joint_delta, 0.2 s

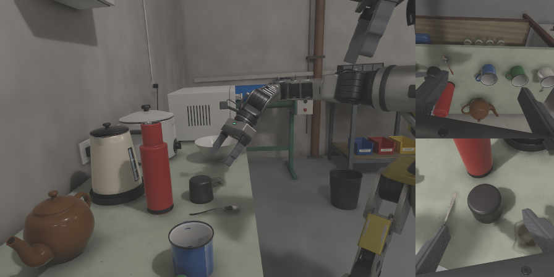R joints 106 101 -109 128 54 -61 -128, 412 -441 123, 64 -19 -75, -27 -96 1, 99. L joints 154 0 -128 71 -23 73 172, 440 -48 395, 25 -21 -94, 82 57 9, 96. Torso joints 307. Camera 931 154 384, -60 -76 -25, -77 63 -6

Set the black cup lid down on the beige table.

R504510516511515482490500
